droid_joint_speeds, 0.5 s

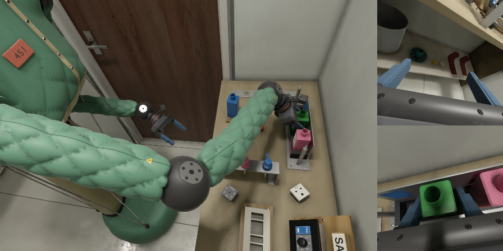R joints 63 9 -96 68 24 -63 88, 930 101 888, 66 -6 -75, -10 -99 -1, 62. L joints -39 -4 1 113 63 -30 123, 397 130 756, 79 -43 -44, -31 -89 33, 110. Torso joints 920. Base. Camera 666 -476 1693, -19 57 -80, 98 9 -17

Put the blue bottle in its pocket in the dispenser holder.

[0.05, 0.09, 0.01, 0.30, 0.02, -0.21, 0.07, 0.43, 0.00, 0.00, 0.00, 0.00, 0.00, 0.00, 0.00, 0.00, 0.001, 0.000, 0.000, 0.000]
